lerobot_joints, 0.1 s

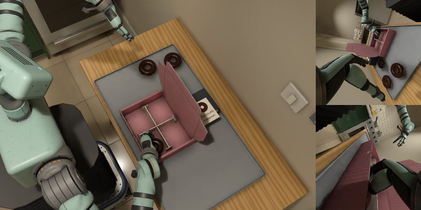R joints 11 62 -27 132 73 -46 -26, 375 -165 32, 43 13 -89, 16 96 22, 21, tips 12 22 104, 17 56 105, 3 54 105. L joints 66 91 -54 113 -67 51 92, 483 237 226, 48 -13 -87, 6 99 -11, 81, tips 13 10 103, 18 -89 104, 3 -89 105. Torso joints 251. Base. Camera 201 -485 1192, 22 35 -91, 87 -50 1
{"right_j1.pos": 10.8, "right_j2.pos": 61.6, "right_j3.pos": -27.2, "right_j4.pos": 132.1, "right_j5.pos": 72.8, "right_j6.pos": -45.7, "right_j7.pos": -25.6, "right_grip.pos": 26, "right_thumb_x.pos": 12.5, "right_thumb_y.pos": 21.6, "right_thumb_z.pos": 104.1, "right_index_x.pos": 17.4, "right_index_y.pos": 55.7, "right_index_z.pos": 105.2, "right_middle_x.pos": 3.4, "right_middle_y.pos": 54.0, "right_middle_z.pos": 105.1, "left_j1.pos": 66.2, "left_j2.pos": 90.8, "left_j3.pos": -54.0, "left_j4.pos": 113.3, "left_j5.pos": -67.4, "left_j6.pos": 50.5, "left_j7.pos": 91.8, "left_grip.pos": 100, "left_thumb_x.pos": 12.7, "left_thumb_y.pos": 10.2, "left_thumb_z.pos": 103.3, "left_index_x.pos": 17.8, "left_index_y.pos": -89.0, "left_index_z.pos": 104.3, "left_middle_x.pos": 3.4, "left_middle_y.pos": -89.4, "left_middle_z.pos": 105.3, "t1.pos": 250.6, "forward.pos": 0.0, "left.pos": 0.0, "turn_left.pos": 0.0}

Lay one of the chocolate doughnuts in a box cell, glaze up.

{"right_j1.pos": 10.9, "right_j2.pos": 61.6, "right_j3.pos": -27.2, "right_j4.pos": 132.1, "right_j5.pos": 72.9, "right_j6.pos": -45.7, "right_j7.pos": -25.6, "right_grip.pos": 24, "right_thumb_x.pos": 12.5, "right_thumb_y.pos": 21.6, "right_thumb_z.pos": 104.2, "right_index_x.pos": 17.4, "right_index_y.pos": 55.7, "right_index_z.pos": 105.2, "right_middle_x.pos": 3.4, "right_middle_y.pos": 54.0, "right_middle_z.pos": 105.1, "left_j1.pos": 66.5, "left_j2.pos": 88.7, "left_j3.pos": -55.0, "left_j4.pos": 112.1, "left_j5.pos": -68.9, "left_j6.pos": 49.7, "left_j7.pos": 93.3, "left_grip.pos": 87, "left_thumb_x.pos": 12.7, "left_thumb_y.pos": 0.6, "left_thumb_z.pos": 104.4, "left_index_x.pos": 17.8, "left_index_y.pos": -79.4, "left_index_z.pos": 105.3, "left_middle_x.pos": 3.4, "left_middle_y.pos": -79.2, "left_middle_z.pos": 105.2, "t1.pos": 250.6, "forward.pos": 0.0, "left.pos": 0.2, "turn_left.pos": 0.0}
